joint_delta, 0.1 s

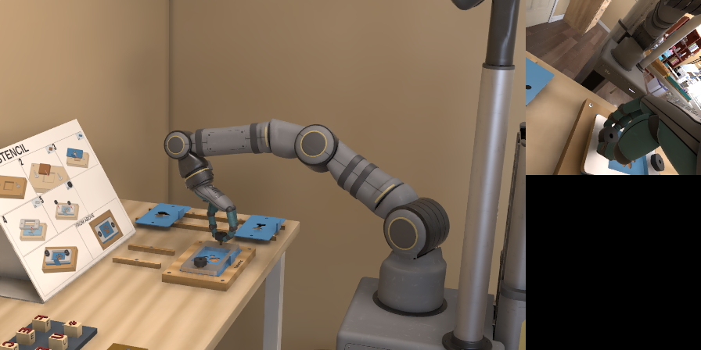R joints 24 57 32 50 -13 114 -158, 487 -70 904, 0 -1 -100, -94 35 0, 20, tips 12 23 104, 21 55 105, 5 57 105. Torso joints 479. Base. Camera -50 1587 1549, 25 -93 -28, -96 -27 4

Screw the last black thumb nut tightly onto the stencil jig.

R501503499506499491499485t502520493i498491497m500489496 B500500500
